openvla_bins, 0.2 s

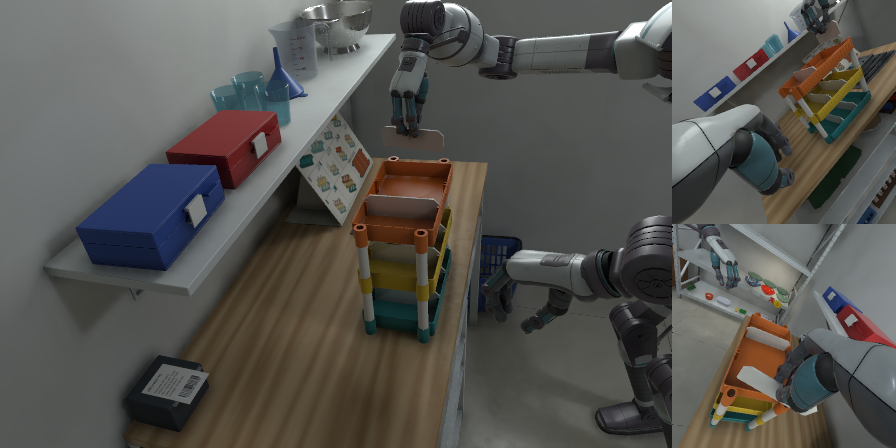R 179 -227 1210, 11 85 51, -56 48 -68, 0, tips 21 48 153, 34 66 154, 9 67 154. L 291 147 823, -11 76 64, 78 47 -42, 20, tips 22 -38 153, 34 -78 154, 9 -78 154. Base. Camera 883, -12 -82 -55

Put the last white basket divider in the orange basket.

122 150 98 127 104 120 0 128 128 128 128 128 128 128 128 128 128 128 128 128 128 128 44 128 128 128 128 128 128 128 128 128 128 128 128
